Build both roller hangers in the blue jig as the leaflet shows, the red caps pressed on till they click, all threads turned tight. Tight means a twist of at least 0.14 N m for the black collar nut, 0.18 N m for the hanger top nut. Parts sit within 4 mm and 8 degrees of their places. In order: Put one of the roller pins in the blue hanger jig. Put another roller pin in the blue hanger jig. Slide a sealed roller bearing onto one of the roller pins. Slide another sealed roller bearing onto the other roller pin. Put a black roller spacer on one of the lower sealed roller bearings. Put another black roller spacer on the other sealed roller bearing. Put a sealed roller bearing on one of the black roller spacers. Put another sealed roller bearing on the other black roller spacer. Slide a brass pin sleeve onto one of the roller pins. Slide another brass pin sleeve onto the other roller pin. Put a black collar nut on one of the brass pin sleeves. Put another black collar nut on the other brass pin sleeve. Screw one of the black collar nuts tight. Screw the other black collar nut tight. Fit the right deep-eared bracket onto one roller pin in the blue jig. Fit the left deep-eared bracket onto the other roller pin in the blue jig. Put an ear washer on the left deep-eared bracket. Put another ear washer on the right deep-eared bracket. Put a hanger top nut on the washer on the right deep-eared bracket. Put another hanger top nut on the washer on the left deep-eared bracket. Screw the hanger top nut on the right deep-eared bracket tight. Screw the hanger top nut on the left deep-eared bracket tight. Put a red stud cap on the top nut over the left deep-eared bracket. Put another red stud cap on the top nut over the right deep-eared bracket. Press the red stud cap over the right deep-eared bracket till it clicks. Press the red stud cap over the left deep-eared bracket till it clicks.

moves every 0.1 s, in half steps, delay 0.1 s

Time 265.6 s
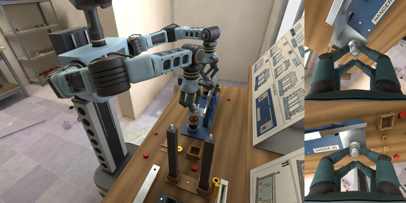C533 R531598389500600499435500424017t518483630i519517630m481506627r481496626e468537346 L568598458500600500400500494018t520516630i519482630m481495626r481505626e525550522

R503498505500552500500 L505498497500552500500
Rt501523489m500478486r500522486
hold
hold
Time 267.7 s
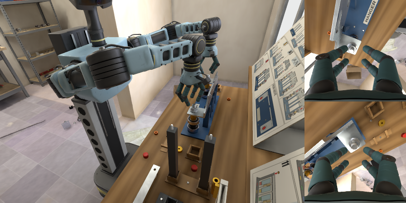C533 R530590391500600499412500452035t518475631i519526631m481525631r481475631e467533348 L564586452500600501400500503033t519525631i519476631m481476631r481524630e527546518

R398470524500496500500 L415484413506364501500e517474442
R387480529502496500500 L418492418505360503500e515478442
R382486530501496502500 L424496421503358505500e513480445
R380492530501496502500 L427500426503358507500e510482449
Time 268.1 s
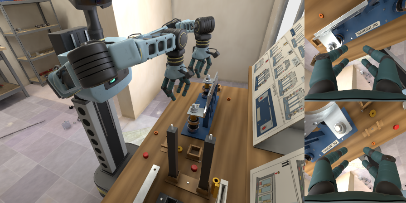C533 R515585395501600500413501450035t518475631i519526631m481525631r481475631e461529342 L550584438497600504425501434033t519525631i519476631m481476631r481524631e529542509

R380494530501496502500 L428500428503358507500
R380496530500496502500 L430498428501360506500
R380496532500494502500 L430500428498360508500
R382496532e470480487 L428502428496360507500
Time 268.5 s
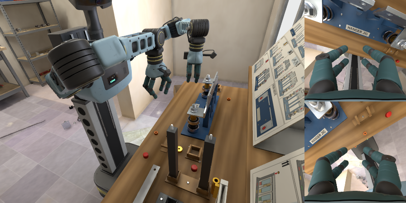C533 R496584400501600500414501448035t518475631i519526631m481525631r481475631e454526337 L539584426492600501494500400033t519525631i519476631m481476631r481524631e531539501

R384496531501496502500e470480489 L426504428496358507500
R393496527501496502500 L424508427496358507500e496472464
R406496524 L421516424494358507500
R424498517 L421532422493362504500
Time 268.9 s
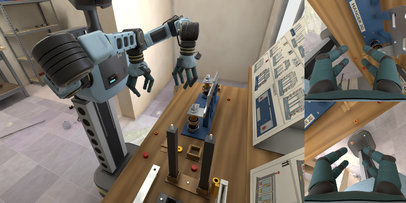C533 R478583405502600500416501446035t518475631i519526631m481525631r481475631e449522335 L527585414491599492567500426033t519525631i519476631m481476631r481524631e531536495

R441498515 L425552425491370502500
R460500511 L438566440491388502500
L456568461493414503500
L476556480496444501500
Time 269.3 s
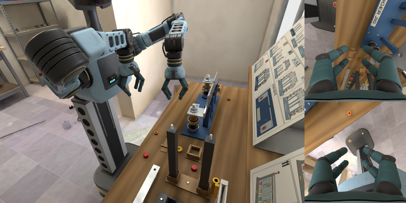C533 R469583408501600500416501446035t518475631i519526631m481525631r481475631e447520335 L516593402499599484599499486033t519525631i519476631m481476631r481524631e530532487

L490534491496470501500
hold
hold
hold
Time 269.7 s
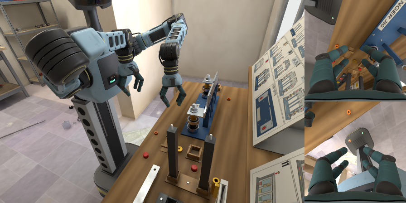C533 R469583408500600500416501446035t518475631i519526631m481525631r481475631e447520335 L514599400501598483600500505033t519525631i519476631m481476631r481524631e530532483

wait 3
L500500502
R499500504
hold
L500500502
hold
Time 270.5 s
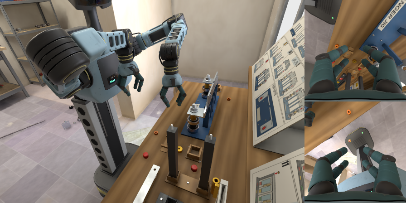C533 R469583408500600500416501446035t518475631i519526631m481525631r481475631e447520335 L514599400501598482600500505033t519525631i519476631m481476631r481524631e530533484

hold
hold
B501496500
B504486500
B507471499
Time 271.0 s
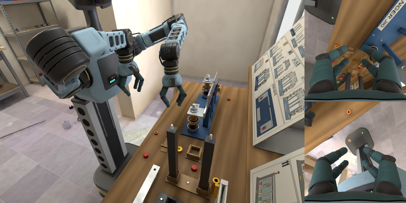C533 R469583408500600500416500446035t518475631i519526631m481525631r481475631e447520335 L514599400501598482600500505033t519525631i519476631m481476631r481524631e530533483

B510458498
L494500488502500499500 B512449498
L495498495 B514446498
R498498501 B513448498
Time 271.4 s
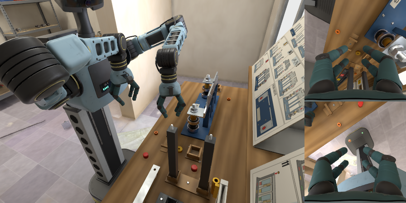C533 R464583387500600501416501446035t518475631i519526631m481525631r481475631e442520318 L509599379501598483600500504033t519525631i519476631m481476631r481524631e526533465

B511455498
B508466499
B505480499
hold
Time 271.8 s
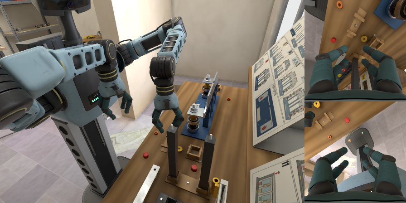C533 R460583370501600501416501446035t518475631i519526631m481525631r481475631e438520298 L505599362501599483600499504033t519525631i519476631m481476631r481524631e522532446

hold
hold
hold
hold
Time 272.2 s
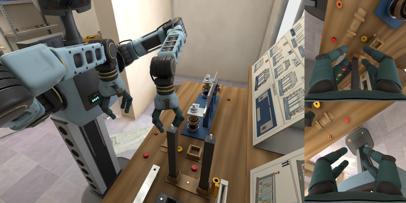C533 R460583370500600500416500446035t518475631i519526631m481525631r481475631e437520297 L505599362501598482600500504033t519525631i519476631m481476631r481524631e521532444

hold
hold
hold
L516504491t500499501i500501500m500501500r500500501
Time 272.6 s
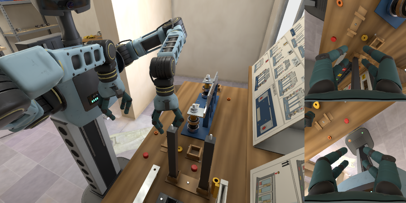C533 R460583369500600501416501447035t518475631i519526631m481525631r481475631e437520296 L505599361501598483600500504033t519525631i519476631m481476631r481524631e521532444

L534512477t500498500i500505499m500506499r500496500
L564522455t499500500i500501500m500501500r500500501
L586530440500498500500t499500500
L604540423m500498500r500501500
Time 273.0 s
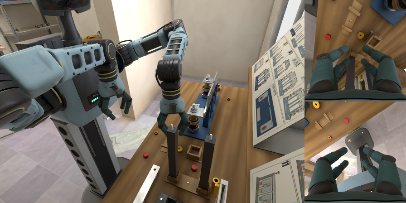C533 R460583369500600500416501446035t518475631i519526631m481525631r481475631e437520296 L509601357501598483600500504029t519523631i519478631m481479631r481522631e522534441

L606550414
L581564408498498500500t501500500
L545574412
L508570430
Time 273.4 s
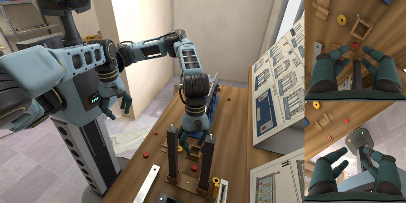C533 R460583369500600500416501446035t518475631i519526631m481525631r481475631e437520296 L527610342500599483600501505031t518524631i519477631m481477631r481523631e521542429

L487556450
L484534472
hold
hold
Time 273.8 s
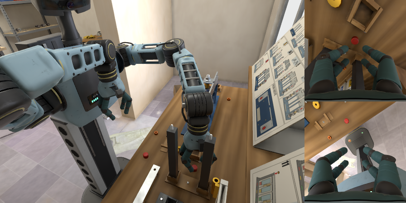C533 R460583369500600500416501446035t518475631i519526631m481525631r481475631e437520296 L526619334500599483600501505031t519524631i519477631m481477631r481523631e518549418

L496500501
hold
hold
hold
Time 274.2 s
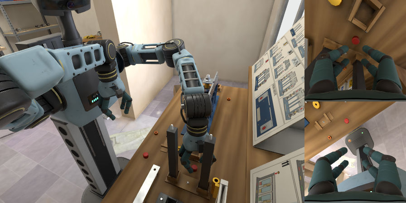C533 R460583369500600500416501446035t518475631i519526631m481525631r481475631e437520296 L525619334501598483600500505031t519524631i519477631m481477631r481523631e518549418

L500512502
L499524504500498498500
L499536504
L499540504
L499536504
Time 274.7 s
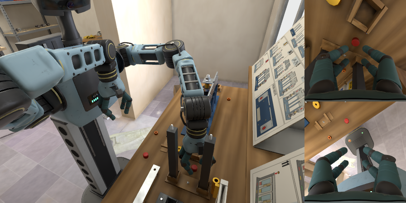C533 R460583369500600500416501446035t518475631i519526631m481525631r481475631e437520296 L526622334501598483600500506031t519524631i519477631m481477631r481523631e518551418

L500528502
L500516502
hold
L498502501
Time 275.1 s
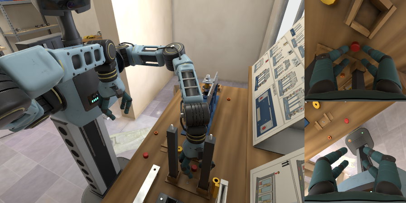C533 R460583369500600500416501446035t518475631i519526631m481525631r481475631e437520296 L526627334502599483600500506031t519524631i519477631m481477631r481523631e518553417

hold
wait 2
Lt500495500i500505500m500505500r500495500
hold
Lt500495500r500495500
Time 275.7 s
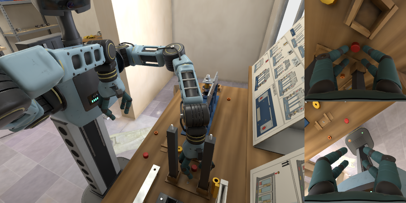C533 R460583369500600500416501446035t518475631i519526631m481525631r481475631e437520296 L526628334502598483600499506031t519524631i519477631m481477631r481523631e518553417

Lt500495500i500505500m500505500r500495500
Lt500495500i500505500m500505500r500495500
Lt500499500i500502500m500501500r500499500
Lt500497498i500506497m500505498r500495498
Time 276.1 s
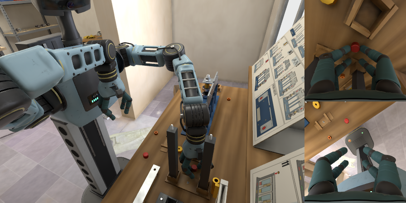C533 R460583369500600500416501446035t518475631i519526631m481525631r481475631e437520296 L526628334502598483600499506019t519517631i519482631m481484631r481516631e518553417

Lt500493497i500512495m500509496r500491496
L500496502t500492497i500513495m500510496r500489496
L500478502t500491497m500508497
L501454504500502500500
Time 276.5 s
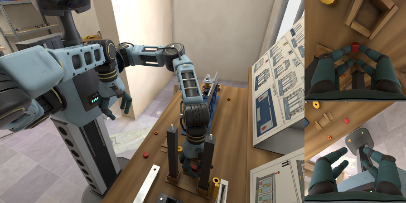C533 R460583369500600500416501446035t518475631i519526631m481525631r481475631e437520296 L526628334502598483600499506017t519517631i519484630m481491628r481509628e518553417

L510426519500514500500i500513496
L514406538500532500500
L491402566500558500500
R500500502 L457410589500584500500
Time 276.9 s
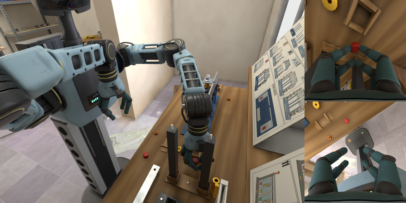C533 R460583369500600501416501446035t518475631i519526631m481525631r481475631e437520296 L527618336501598483600499499017t519516631i519483631m481493627r481506628e519549421

R504510501 L418432598501606502500
R509520496 L391454598502620500500e515478579
R516536491 L384470601502628500500e510488570
R524550487 L394474605501632502500e507494565
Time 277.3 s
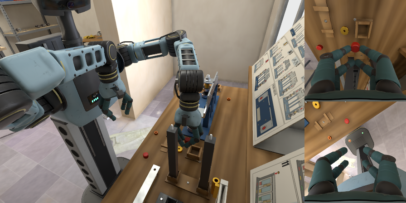C533 R460584369500600501415500447035t518475631i519526631m481525631r481475631e438521296 L517606350492598484586499450017t519516631i519484631m481493627r481506628e523543435

R533564483 L422474615503634503500
R539576480 L451470624503636503500
R544586477498498500500 L480468629501636502500
R546592478 L505466630501636502500
